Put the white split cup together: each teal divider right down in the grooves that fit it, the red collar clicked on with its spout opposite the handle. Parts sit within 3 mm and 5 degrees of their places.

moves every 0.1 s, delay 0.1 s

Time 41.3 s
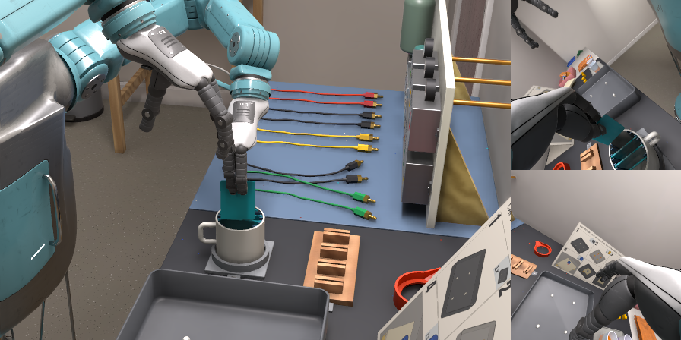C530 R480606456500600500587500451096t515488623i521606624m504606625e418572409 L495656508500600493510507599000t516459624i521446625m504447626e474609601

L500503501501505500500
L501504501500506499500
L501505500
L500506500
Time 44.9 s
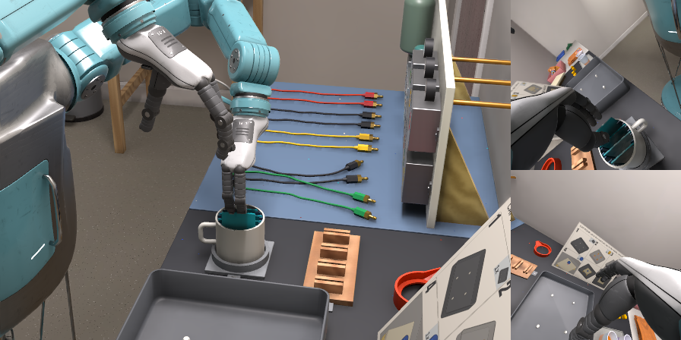C530 R480606456500600500587500451096t515488623i521606624m504606625e418572409 L495663512501600506512494599030t515475624i521429625m504431625e475605599

L500503504
L500505501
L500507500
L500510500
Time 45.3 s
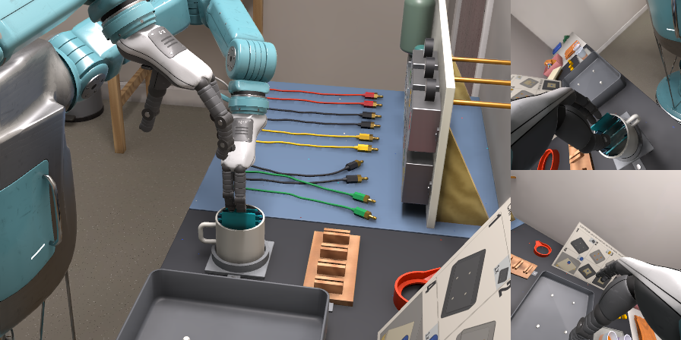C530 R480606456500600500587500451096t515488623i521606624m504606625e418572409 L495665514501599510510490599032t515476625i521429625m504430626e475606599

L500512501
L500514501
L500515501
L500515501501500500500
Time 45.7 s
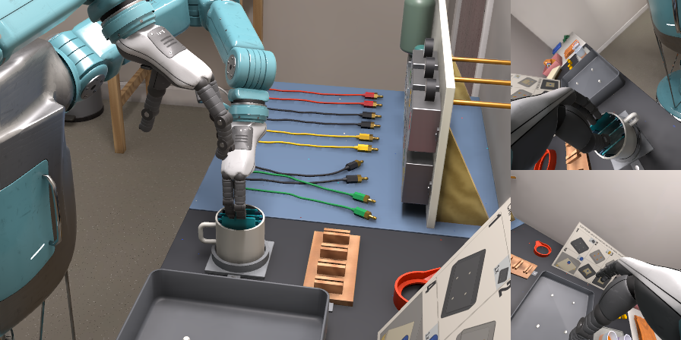C530 R480606456500600500587500451096t515488623i521606624m504606625e418572409 L495669514501600509510490599031t515476625i521429625m504431625e476606599

L500514500m500497501
L500510500i500501501
hold
Li500500501m499495502
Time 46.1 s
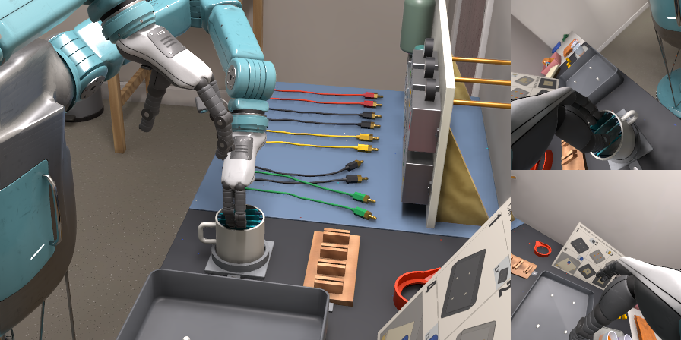C530 R480606456500600500587500451096t515488623i521606624m504606625e418572409 L495672513502600509509491599030t515476625i521431625m504432624e476606598

Lm499494502
L500505502t500502500i500497500m499492502
L500500502t500508500i500490500m500485502
L501493502t500513500i500483500m500481502
L506483498501498500500t500517500i500477499m500472500
